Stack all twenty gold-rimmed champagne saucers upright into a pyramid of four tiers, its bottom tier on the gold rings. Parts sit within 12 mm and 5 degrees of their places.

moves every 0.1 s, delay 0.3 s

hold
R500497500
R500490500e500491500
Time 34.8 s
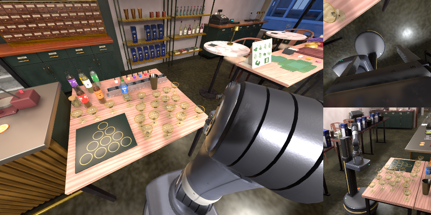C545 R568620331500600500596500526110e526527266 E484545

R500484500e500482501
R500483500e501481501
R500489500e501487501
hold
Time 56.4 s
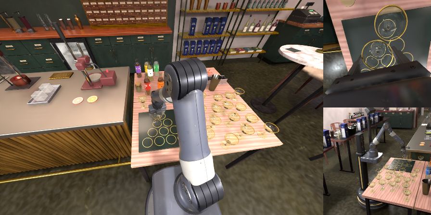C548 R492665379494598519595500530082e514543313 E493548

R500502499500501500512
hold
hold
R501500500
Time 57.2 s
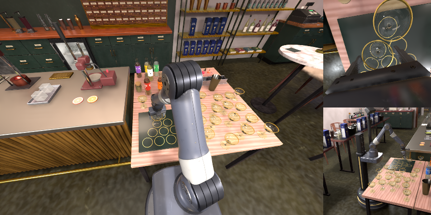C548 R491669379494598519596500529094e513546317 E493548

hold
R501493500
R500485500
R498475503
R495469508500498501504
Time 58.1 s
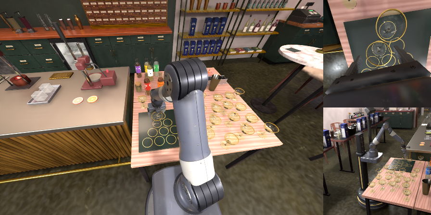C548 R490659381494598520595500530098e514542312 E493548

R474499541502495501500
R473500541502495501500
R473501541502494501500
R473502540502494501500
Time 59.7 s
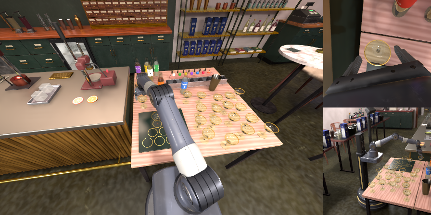C548 R459665429485596523584500554098e499583341 E493548

R500507500
R500513500500499500497
R500514499
R501511499
R501506499500500500497
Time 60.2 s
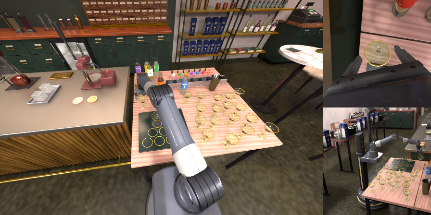C548 R459667430485596523584500554098e499584341 E493548

hold
hold
R501498499500501500497
hold
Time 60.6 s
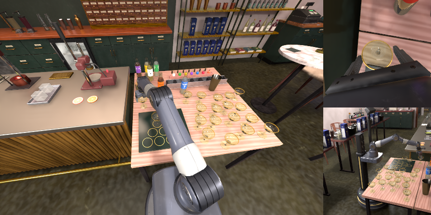C548 R459672430485596523584500555092e498587342 E493548

R501499499500500500497
R501499499
R501499499500500501497
hold
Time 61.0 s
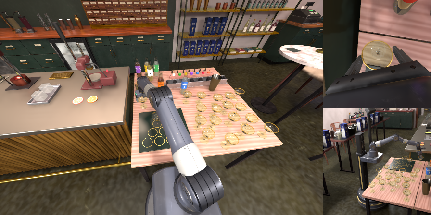C548 R459672430485596523584500554089e498587342 E493548

R501499499500500500497
hold
R501499499500500500497
hold
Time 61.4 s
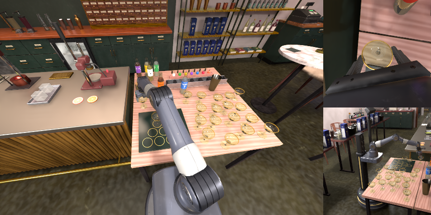C548 R459672430485596523584500554083e498587342 E493548

hold
hold
R501491499
R501482499
R503470498501499500500
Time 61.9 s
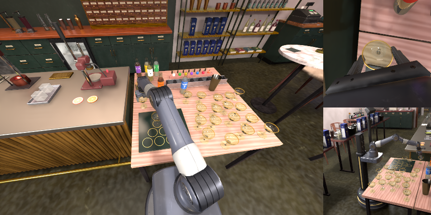C548 R459672430485596523584500554080e498587342 E493548

R506461495500498500500
R511453490500496500500
R517452485500494500500
R523453480500492500500
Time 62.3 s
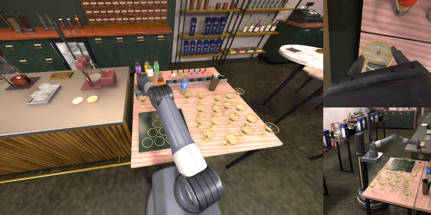C548 R459665429485596523584500555080e499583341 E493548

R527458476500491500500
R533466472500491500500
R537476468500491500500
R540486465500491500500
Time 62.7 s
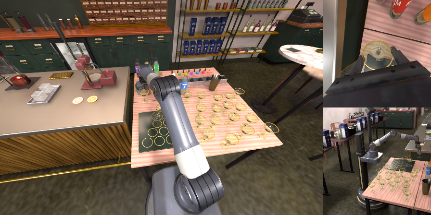C548 R466645423483596522579500562080e505567334 E493548

R542494464500491500500
R543498463499492500500
R543498463499492500500
R542498463500492500500
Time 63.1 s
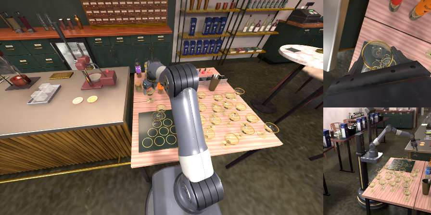C548 R480634410480596519569500572080e515549322 E493548

R542499464500491500500
R536503469500492499500
R528507475500493499500
R521508482499495500500
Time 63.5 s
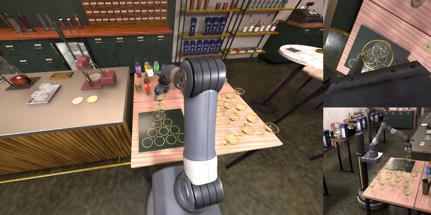C548 R499634394477596517560500580080e524539309 E493548

R514506488499496500500
R507503494
hold
hold
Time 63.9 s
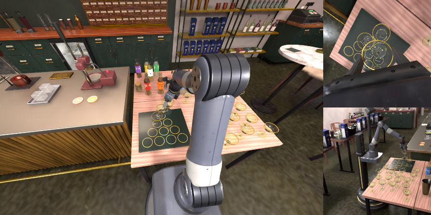C548 R511636383476596514551500586080e530535303 E493548

hold
R500507499
R500517499
R500527499
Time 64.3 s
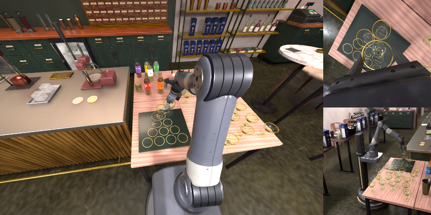C548 R513637381476596513549500587080e530535302 E493548

R500534499
R500543499
R500546499
R501538499
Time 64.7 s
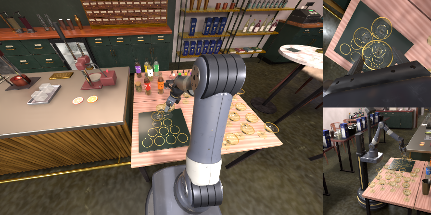C548 R513646381476596513549500587080e530536306 E493548

R501527499
R501517499
R500510499
R500505499
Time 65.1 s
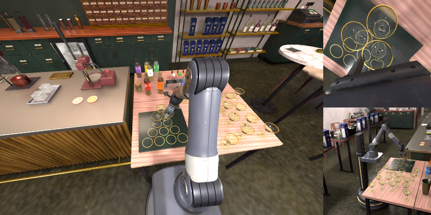C548 R512664381476596513549501587080e529543317 E493548

R501502500500500500512
R501501500
hold
R500499499
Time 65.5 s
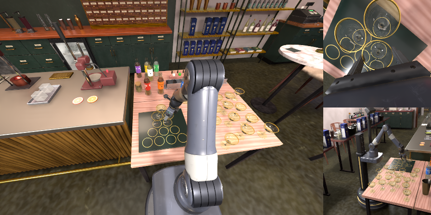C548 R512669381476596513549500587082e529546320 E493548

hold
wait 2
R501492499
R501484499
R500474499
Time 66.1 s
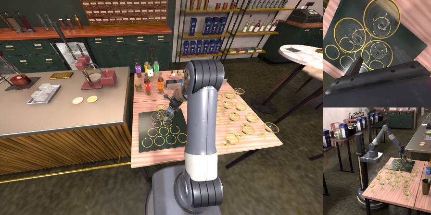C548 R512669381476596513549501587092e529546321 E493548

R500469499
R500472499
R501482500
R500491500
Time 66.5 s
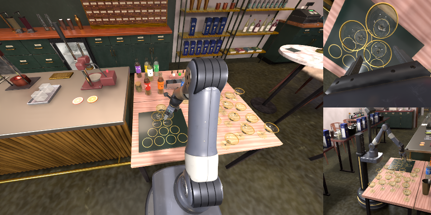C548 R512663381476596513549500587092e529543317 E493548

hold
R500499499
hold
hold
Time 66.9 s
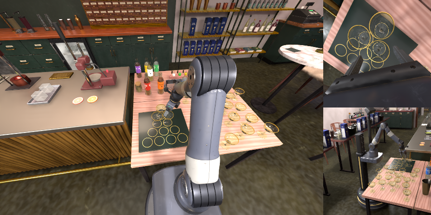C548 R512654381476596513549500587092e529540312 E493548

hold
B500497500
B500489500
B501477500
B501465499
B502455499
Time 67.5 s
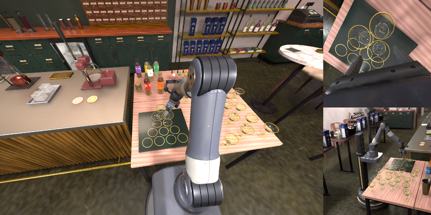C548 R512654381476596513549500587092e530540312 E493548

B502447499
B502441500
B502438499
B502436499
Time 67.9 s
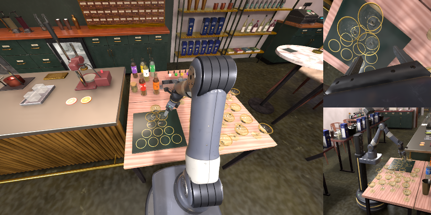C548 R513654381476596513549500587092e530540312 E493548

B502436499
B502439499
B502444499
B502451499
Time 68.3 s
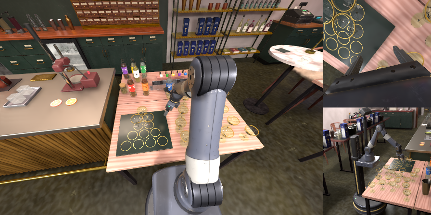C548 R512654381476596513549500587092e529540312 E493548

B501462500
B501472500
B501483500
hold
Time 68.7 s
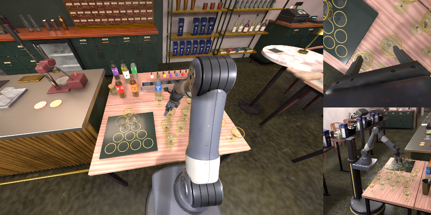C548 R512654381476596513549501587092e529540312 E493548

hold
hold
hold
hold
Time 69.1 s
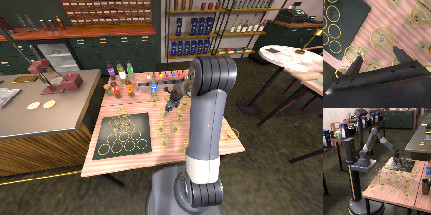C548 R512654381476596513549501587092e529540312 E493548

R498501494500501499506
R494503489499502499500
R491505483497505497500
R490506480496508495500
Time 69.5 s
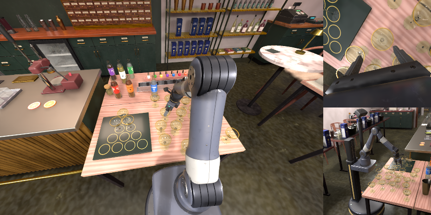C548 R512654381476596513549500587092e529540312 E493548

R487508475495510494500
R486510474495511493500
R487512475495512493500
R489513477494512493500
